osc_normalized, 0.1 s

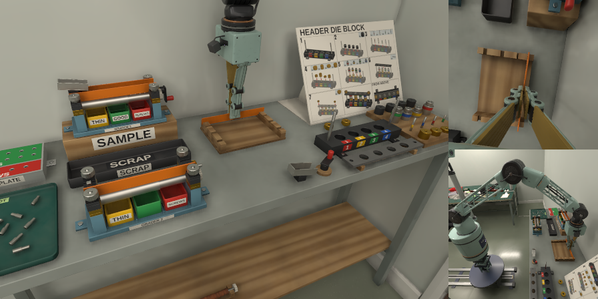R 985 -170 50, 0 0 -100, 100 -1 0, 2. Base. Camera 235 219 472, 75 -36 -56, -42 -91 3

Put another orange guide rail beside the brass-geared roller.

[-0.001, 0.003, 0.048, 0.000, 0.000, 0.000, 1.00, 0.000, 0.000, 0.000]
